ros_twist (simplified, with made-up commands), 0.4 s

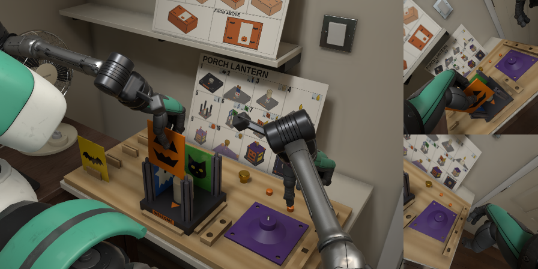R 493 -292 1045, 0 0 -100, 100 -6 0, 40, tips 15 19 124, 24 74 126, 7 74 125, -10 40 66, -21 40 59. L 445 -5 1082, 5 4 -100, -98 20 -4, 0, tips 15 -39 124, 21 -54 125, 4 -51 125, -12 -49 121, -27 -49 109. Base. Camera -119 -508 1556, 69 51 -52, 59 -81 0

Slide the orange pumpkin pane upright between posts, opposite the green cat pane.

right_twist: {linear: {x: 0.000, y: 0.000, z: 0.000}, angular: {x: 0.00, y: 0.00, z: 0.00}}
right_gripper: {position: 0.040}
right_thumb: {thumb_x: 0.000, thumb_y: 0.000, thumb_z: 0.000}
right_index: {index_x: 0.000, index_y: 0.000, index_z: 0.000}
right_middle: {middle_x: 0.000, middle_y: 0.000, middle_z: 0.000}
right_ring: {ring_x: 0.000, ring_y: 0.000, ring_z: 0.000}
right_little: {little_x: 0.000, little_y: 0.000, little_z: 0.000}
left_twist: {linear: {x: 0.002, y: 0.008, z: -0.015}, angular: {x: -0.09, y: 0.01, z: 0.00}}
left_gripper: {position: 0.000}
left_thumb: {thumb_x: 0.000, thumb_y: 0.000, thumb_z: 0.000}
left_index: {index_x: 0.000, index_y: 0.000, index_z: 0.000}
left_middle: {middle_x: 0.000, middle_y: 0.000, middle_z: 0.000}
left_ring: {ring_x: 0.000, ring_y: 0.000, ring_z: 0.000}
left_little: {little_x: 0.000, little_y: 0.000, little_z: 0.000}
cmd_vel: {linear: {x: 0.000, y: 0.000}, angular: {z: 0.000}}
